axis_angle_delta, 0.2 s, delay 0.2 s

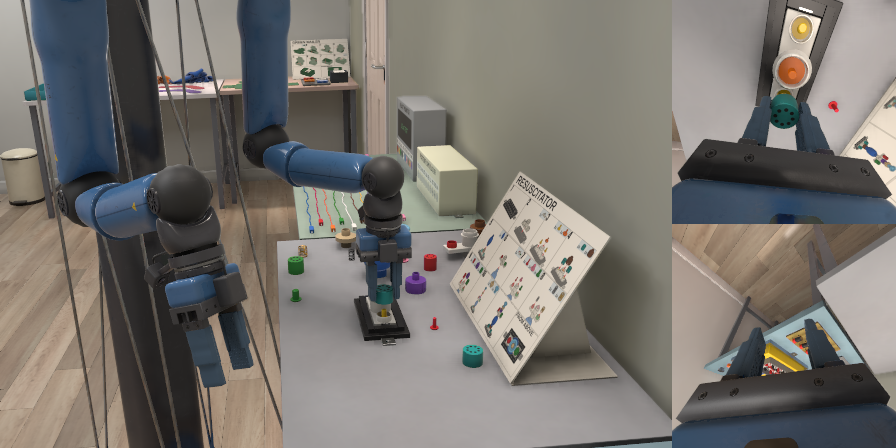R 416 -305 178, 33 -9 -94, -17 97 -15, 52. L 358 169 80, 0 0 -100, 73 68 0, 34. Base. Camera 963 -831 623, -55 77 -33, 82 57 -3

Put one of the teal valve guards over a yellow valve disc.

right position: 0.0 0.0 0.0; rotation: -0.28 -0.93 -0.23 0.1
left position: 0.0 0.0 -0.7; rotation: 0.03 0.03 -1.00 0.2; gripper: 0.0
base: 0.0 0.0 0.0
